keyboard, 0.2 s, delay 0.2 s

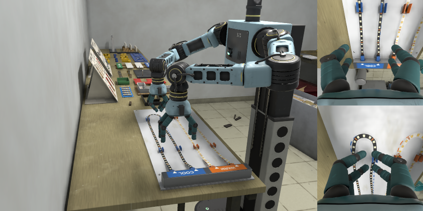R 2 490 1332, 2 100 0, 98 -2 20, 10, tips 18 -15 128, 19 11 127, -19 11 127, -19 -11 127. L 69 426 893, 0 100 -1, 98 0 21, 93, tips 19 55 131, 19 -54 132, -19 -54 131, -19 55 132. Base. Camera 542, 0 33 94, 100 -1 0

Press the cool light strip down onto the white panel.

R> a1 f1 x2 thumb 0 3 1 index 0 2 1 middle 0 0 1 ring 0 -2 1
